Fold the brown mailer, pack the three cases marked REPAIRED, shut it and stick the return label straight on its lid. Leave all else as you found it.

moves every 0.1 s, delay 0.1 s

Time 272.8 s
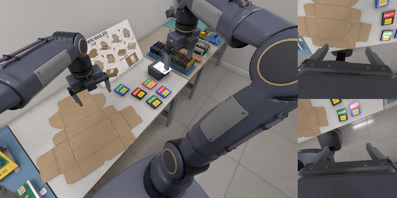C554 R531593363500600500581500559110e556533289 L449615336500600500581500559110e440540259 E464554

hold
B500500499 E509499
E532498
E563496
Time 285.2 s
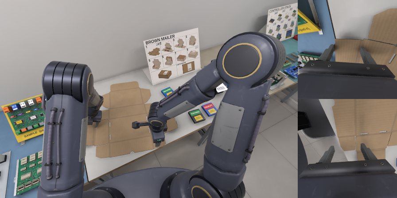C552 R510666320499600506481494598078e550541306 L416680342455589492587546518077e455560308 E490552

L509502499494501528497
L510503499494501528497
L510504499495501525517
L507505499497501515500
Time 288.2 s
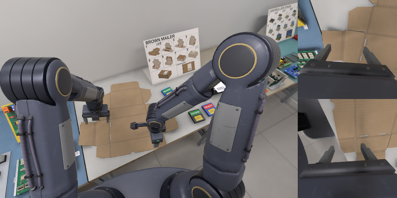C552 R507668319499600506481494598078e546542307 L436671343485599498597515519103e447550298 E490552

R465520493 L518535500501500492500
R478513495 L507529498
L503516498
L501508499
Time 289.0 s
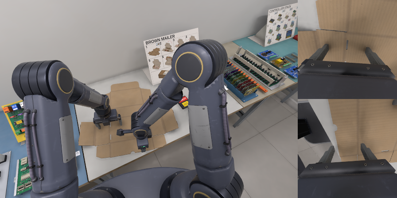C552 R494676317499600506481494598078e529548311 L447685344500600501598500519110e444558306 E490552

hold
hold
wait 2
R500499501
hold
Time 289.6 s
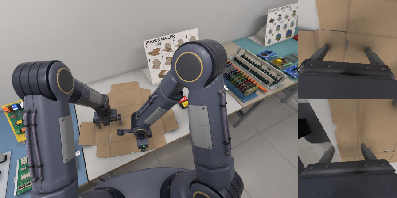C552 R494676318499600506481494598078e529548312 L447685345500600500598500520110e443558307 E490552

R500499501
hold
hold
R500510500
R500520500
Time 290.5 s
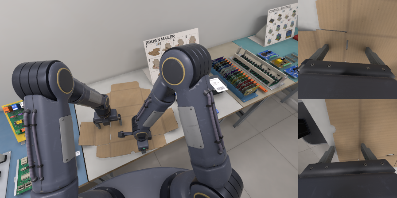C552 R494684318499600506481494598078e522552313 L447685345500600500598500520110e444558307 E490552

hold
R499500502
hold
R500500502499500500500
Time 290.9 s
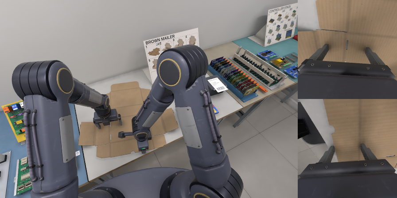C552 R493685319499600506481494598078e521553314 L447685345500600500598500520110e443558307 E490552

R500504502497500500500
R500507501496500499497
R500509502497500499500
R500511502498500500500
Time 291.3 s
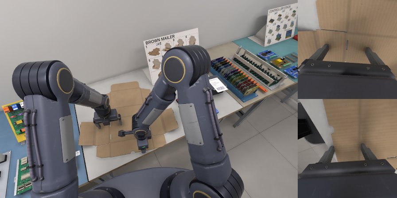C552 R493685319500600502481498598078e524555318 L447685345500600501598500520110e443558307 E490552

hold
hold
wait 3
R500511501497500499500
hold
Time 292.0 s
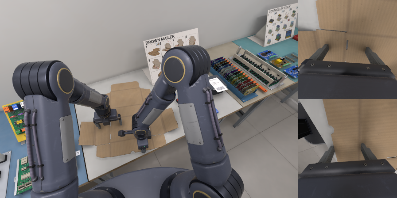C552 R493685319499600503481497598078e524555318 L447685345500600501598500520110e443558308 E490552

hold
R500510502494500499497
R500508502491500498500
R500507502487500498500
R500505502485500498500
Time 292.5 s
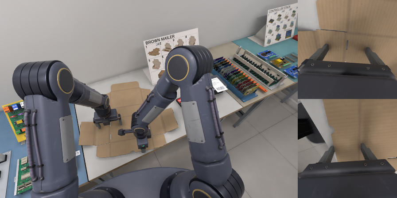C552 R493685319501600499481501598078e527556321 L447685345500600501598500520110e443558307 E490552

R500504503481500497500
R500503504478500496500
R499502505477500496500
R499502505477500496497
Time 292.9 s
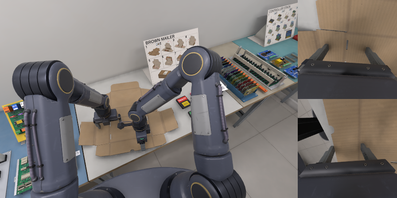C552 R493682320505597476481524595077e539565330 L447685345500600501598500520110e443558307 E490552

R499502506477500497500
R499503507477501497497
R499503507478501496497
R499504507480500497515
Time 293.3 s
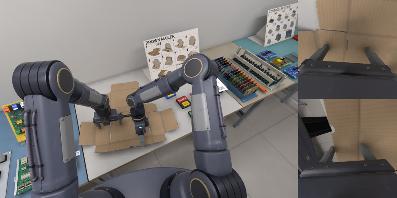C552 R493679321511584447484554583075e542577338 L447685345500600501598500520110e443558307 E490552

R499505505487500498500
R500505503
R500503501
R500500500501501500500
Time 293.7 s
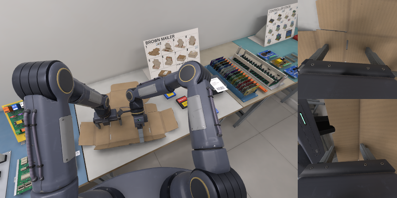C552 R493677322514572432486569571076e541585341 L447685345500600501598500520110e443558307 E490552

R500498499506501501500
R501496497510500502500
R501496498508500502500
hold
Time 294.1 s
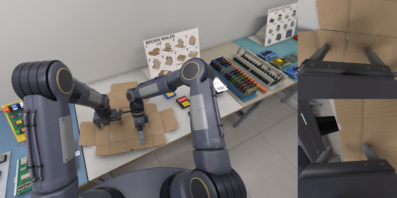C552 R493675320512576437486564575090e543580339 L447685345500600500598500520110e443558306 E490552

hold
hold
R500500499
R500501499502500500500
R500506497513500502500
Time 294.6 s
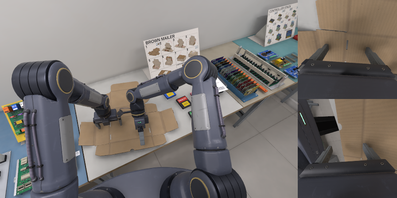C552 R493675320512578439485562577090e543578338 L447685345500600500598500520110e443558307 E490552

R501511495524500504500e502470484
R501513494529500505500
R501514496529500506500
R500514501529500506500
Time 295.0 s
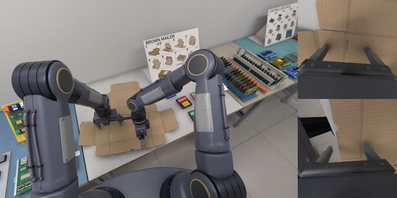C552 R494679318507593465483536592090e543567332 L447685345500600500598500520110e443558307 E490552

R498512506526500505500
R496504508515500503500
R497496508
R499489509501500500500
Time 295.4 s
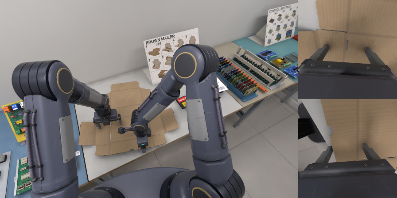C552 R493683320500600499481501598090e531556321 L447685345500600500598500520110e444558307 E490552

R499483509
R498482512
R497483514500500500460
R497484516500500500460
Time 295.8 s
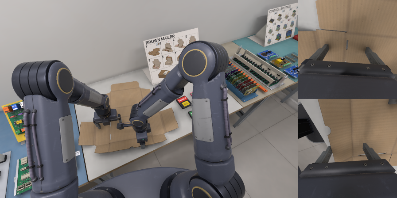C552 R493677324500600500481500598091e536553320 L447685345500600500598500520110e443558307 E490552

R497485517500500501460
R496491515500500501460
R497501512501501500460
R499508504501500500460
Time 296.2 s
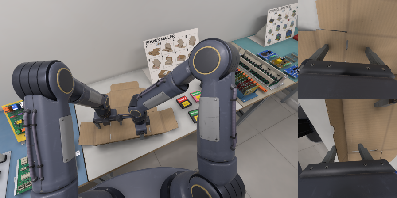C552 R491671330500600499481501598057e541552320 L447685345500600501598500520110e443558307 E490552

R500510497500500500460
R501508495500500500460
R501505496
R500504496
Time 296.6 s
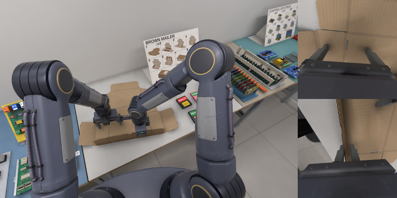C552 R491674329500600500481500598011e539554321 L447685345500600501598500520110e443558307 E490552

R500504498
hold
hold
hold
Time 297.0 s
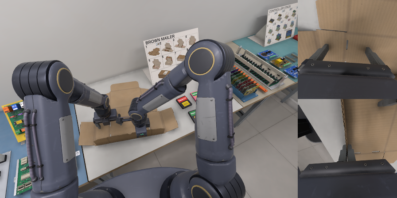C552 R492674328500600500480500598003e538553320 L447685345500600501598500520110e443558307 E490552

R499504503492500498500
R499505507483500496500
R498507511474500495500
R498508512468501494500
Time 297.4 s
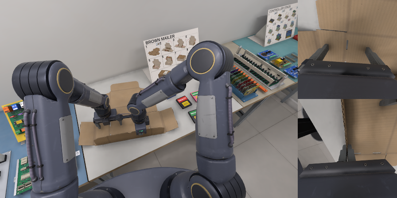C552 R491674329503599488480513597003e541558325 L447685345500600501598500520110e443558307 E490552

R498510511465501494500
R498511510465500494500
R499511507468500494500
R499510505472501495500
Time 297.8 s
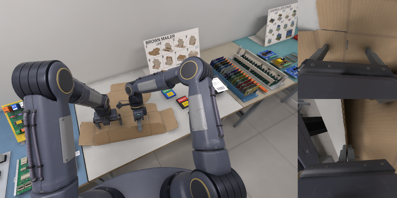C552 R491676334512580441484560578003e539583339 L447685345500600500598500520110e444558306 E490552

R500508501481501497500
R500506499489501498500
R501503496504501501500
R501499493519501504540
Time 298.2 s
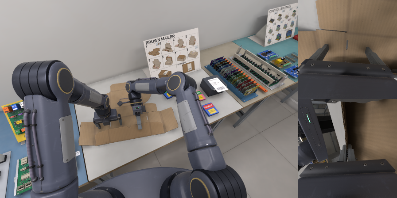C552 R490678336516559421488580558003e533600343 L447685345500600501598500520110e444558307 E490552

R502496489529500506540
R503496487533500506540e522439479
R503497486534500506540
R502497488533500506540
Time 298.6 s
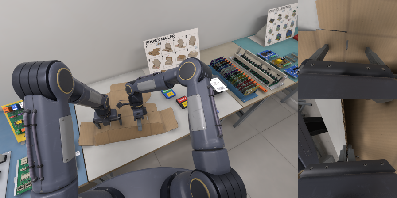C552 R491676333510586450483551585008e541577338 L447685345500600500598500520110e443558307 E490552

R501496490529500506540
R501497491523500505540
R501497491513500503540
R501493492504500501540
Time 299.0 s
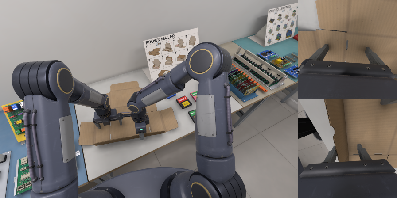C552 R492675329502600492481509598066e540557324 L447685345500600501598500520110e443558307 E490552

R501479496500502500530
R501466500499506500500 L500510499
R503471504499517499500 L500494499
R506485507500529498500 L499476502
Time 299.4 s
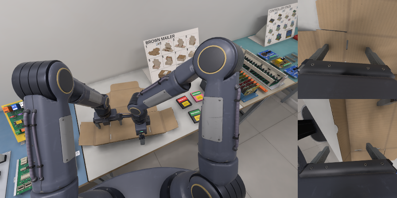C552 R492666327501600495485505599110e544550318 L447685345500600500598500520110e444558306 E490552

R508493508500536498500 L493465516
R508497508500538498500 L487468531500500499460
R508500510501541498500 L480480547500500498500
R508502510501541498500 L476493557501500497500
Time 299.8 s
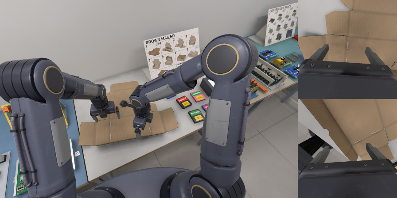C552 R495662330501600494534505594110e545546313 L444673352501600500598499520110e441553302 E490552

R509505510501540498500 L475499560501500497500
R509510510501539498500 L476500558501500497500
R509522511502538499500 L481502549
R509534511503533500500 L488506535
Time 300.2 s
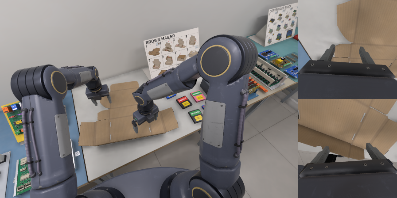C552 R499664335501600495583502556110e542545311 L433671377505600501598495520070e434568312 E490552

R508542508503525500500 L493510527
R505541505503515500500 L496512520
R503529503502507500500 L498508510
R501514500 L500502502
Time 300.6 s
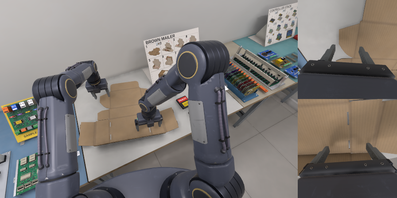C552 R502681339500600499598500521110e531553317 L429675390506600501598494520070e433581319 E490552

R500508499
R500508499500500500500
R500510499
R500513499
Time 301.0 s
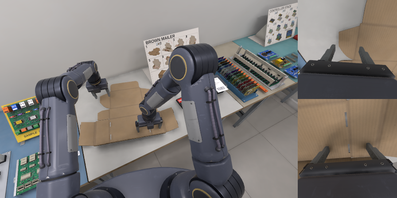C552 R502685340500600500598500520110e529555319 L429676391506600501598494520070e433583320 E490552

R500514499
hold
hold
hold
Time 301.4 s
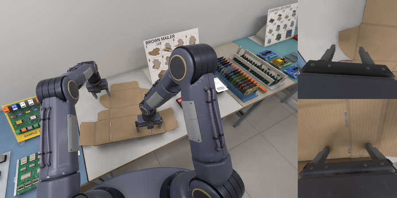C552 R502685340500600500598500520110e529555320 L429676391506600501598494520070e433583320 E490552

hold
hold
L500499501
hold
L501499501
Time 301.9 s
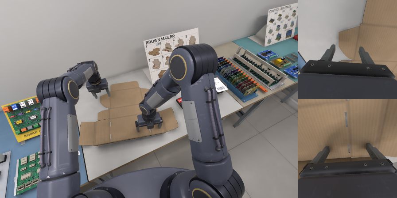C552 R502685340500600500598500520110e529555320 L429676391506600501598494520070e433583320 E490552

hold
hold
hold
L500510500
L500520500
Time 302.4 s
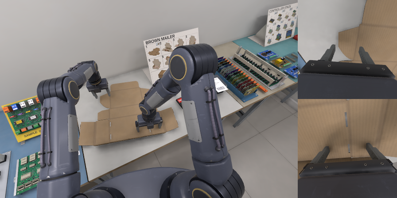C552 R502685340500600500598500520110e529555320 L429676392506600501598494520070e433584320 E490552

L500520500
L500513500
L501508500
L502505500
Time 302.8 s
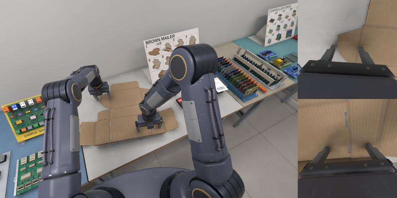C552 R502685340500600500598500520110e529555320 L429683392506600501598494520070e433588322 E490552

L502502500
L503501500
L504501500
L505501500
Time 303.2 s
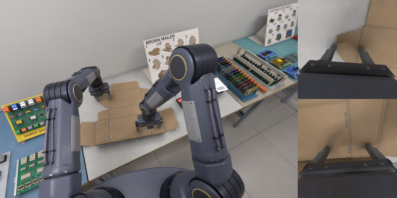C552 R502685340500600500598500519110e529555320 L430685392505600501598495520070e433589323 E490552

L503503500499500501500
L501505500499500503497
L501507500499500503500
L501510500500500502497
